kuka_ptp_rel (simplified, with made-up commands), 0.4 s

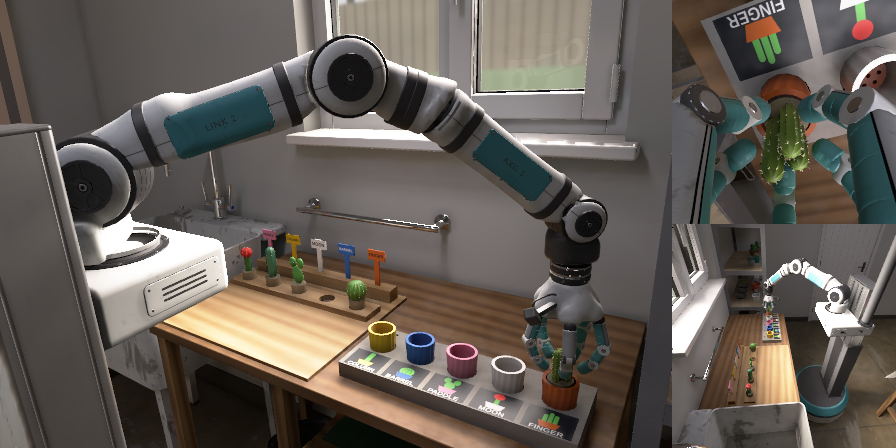R joints 49 66 63 0 50 -67, 509 -508 886, 0 0 -100, 95 31 0, 44, tips 0 -30 147, 29 -9 147, 18 25 147, -18 25 146, -29 -9 147. Torso joints 792. Base. Camera -286 -651 1383, 76 57 -31, 58 -81 -7

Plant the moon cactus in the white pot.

PTP_REL {A1 -0.76, A2 -6.99, A3 4.88, A4 -0.02, A5 2.08, A6 0.78}
GRIP(47.0)
SET_thumb({thumb_x 0.0, thumb_y -1.9, thumb_z 0.0})
SET_index({index_x 1.2, index_y 0.0, index_z 0.0})
SET_middle({middle_x 1.4, middle_y 1.6, middle_z 0.0})
SET_little({little_x -1.2, little_y 0.1, little_z 0.0})
